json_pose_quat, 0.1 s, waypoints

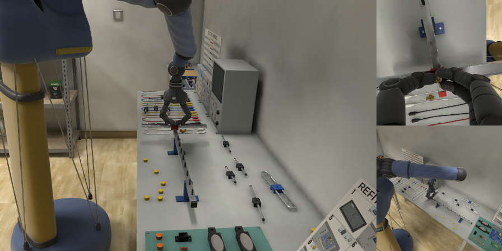R 368 -536 95, 0 -1 -100, -66 75 0, 3, tips 0 -17 158, 15 4 157, -15 13 161. Base. Camera -605 -1659 676, 64 68 -37, 74 -67 6
{"arm": {"position": [0.368, -0.536, 0.095], "rotation": [0.002, 0.354, -0.935, 0.003], "gripper": 0.003, "thumb": [0.000, -0.017, 0.158], "index": [0.015, 0.004, 0.157], "middle": [-0.015, 0.013, 0.161]}, "base": [0.000, 0.000, 0.000]}

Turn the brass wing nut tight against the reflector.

{"arm": {"position": [0.368, -0.536, 0.093], "rotation": [0.003, 0.276, -0.961, 0.002], "gripper": 0.000, "thumb": [0.000, -0.004, 0.150], "index": [0.015, -0.004, 0.153], "middle": [-0.015, -0.004, 0.152]}}
